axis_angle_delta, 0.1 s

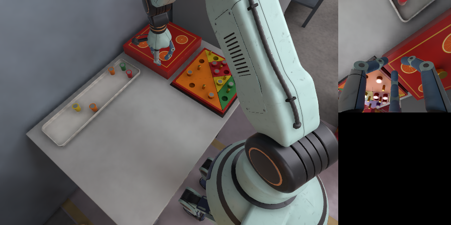R 486 -219 875, 0 0 -100, 40 -91 0, 34, tips 0 -25 147, 22 13 147, -21 12 147. Base. Camera 84 231 1514, 30 -37 -88, -79 -61 -1

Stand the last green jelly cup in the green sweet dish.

position: 4.4 2.7 0.0; rotation: 0.36 -0.92 0.14 0.4; gripper: 3.4; thumb: 0.0 0.0 0.0; index: 0.0 0.0 0.0; middle: 0.0 0.0 0.0
base: 0.0 0.0 0.0
